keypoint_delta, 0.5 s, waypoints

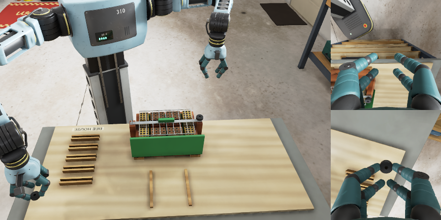R -382 709 433, 1 100 -1, -94 1 -33, 19, tips 19 -17 131, 19 19 131, -19 9 127, -19 -9 127. L 196 643 940, 0 100 1, 100 0 3, 32, tips 18 24 131, 19 -24 131, -19 -24 131, -19 24 131. Base. Camera 1681, 0 67 74, 100 0 0

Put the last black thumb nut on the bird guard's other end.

R588440590469501512529501492t500506498i500489496m500500500r500500500 L500500500496501500505501501t500500500i500500500m500500500r500500500 B500500500
